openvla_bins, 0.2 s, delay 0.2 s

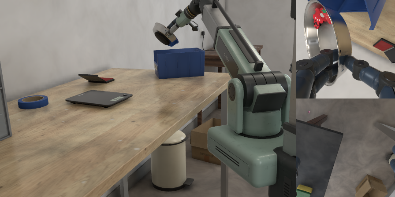R 710 -131 1534, 6 94 34, -99 2 13, 126, tips 0 -75 146, 12 74 147, -12 74 147. L 94 -312 1647, -58 42 70, -36 64 -68, 0, tips 0 6 143, 12 -7 147, -12 -9 147. Camera 1238, -5 -96 -26

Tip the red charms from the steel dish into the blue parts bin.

128 128 128 128 128 128 255 128 128 128 128 128 128 128 128 128 135 129 132 120 113 161 0 128 128 128 128 128 128 128 129 127
